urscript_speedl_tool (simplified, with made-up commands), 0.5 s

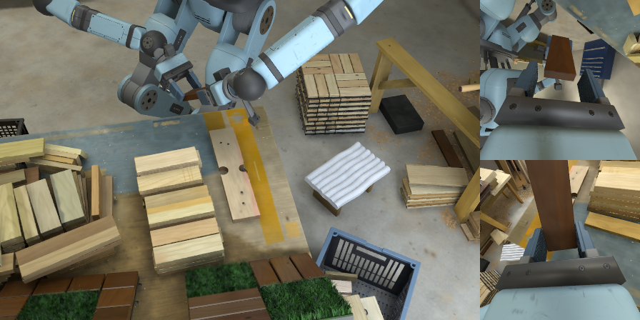R -130 976 1060, 59 41 -69, -76 0 -65, 49. L -51 890 969, -50 65 58, -76 0 -65, 70. Camera 1865, 1 77 64, 100 -2 0

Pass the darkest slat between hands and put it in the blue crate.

right: speedl(in_tool([0.000, 0.000, 0.000, 0.00, 0.00, 0.00]), a=5)
right: rq_move(148)
left: speedl(in_tool([-0.001, 0.000, 0.021, -0.01, 0.01, 0.01]), a=5)
left: rq_move(65)
